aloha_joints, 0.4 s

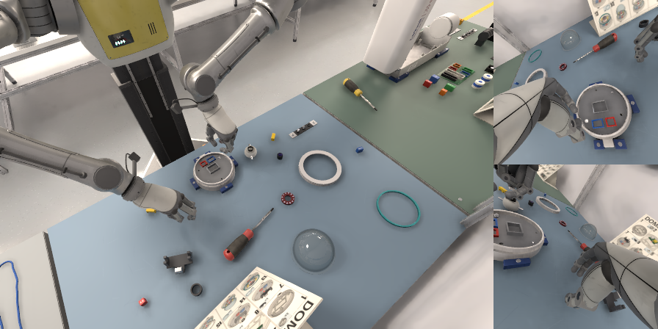R joints 89 54 -116 97 -142 10 -111, 628 -155 39, 8 11 -99, 75 65 13, 44, tips 14 21 134, 25 81 135, 7 81 135, -11 44 71. L joints 89 39 -97 109 -117 73 -60, 516 47 82, -18 -13 -97, -91 -36 22, 4, tips 17 -36 122, 19 -66 124, 7 -47 80, -11 -43 71. Torso joints 783. Base. Camera 1014 -154 705, -50 31 -81, 57 82 -4
[1.560, 0.674, -1.699, 1.902, -2.049, 1.282, -1.054, 0.04, 0.017, -0.036, 0.122, 0.019, -0.066, 0.124, 0.007, -0.047, 0.080, -0.011, -0.043, 0.071, 1.551, 0.947, -2.017, 1.691, -2.483, 0.181, -1.933, 0.42, 0.014, 0.021, 0.134, 0.025, 0.081, 0.135, 0.007, 0.081, 0.135, -0.011, 0.044, 0.071, 0.783, 0.000, 0.000, 0.000]

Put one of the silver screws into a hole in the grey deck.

[1.574, 0.682, -1.691, 1.908, -2.029, 1.289, -1.064, 0.04, 0.017, -0.036, 0.122, 0.018, -0.065, 0.124, 0.007, -0.047, 0.079, -0.011, -0.043, 0.071, 1.551, 0.947, -2.018, 1.691, -2.483, 0.181, -1.933, 0.43, 0.014, 0.020, 0.134, 0.025, 0.081, 0.135, 0.007, 0.080, 0.135, -0.011, 0.044, 0.072, 0.783, 0.000, 0.000, 0.000]
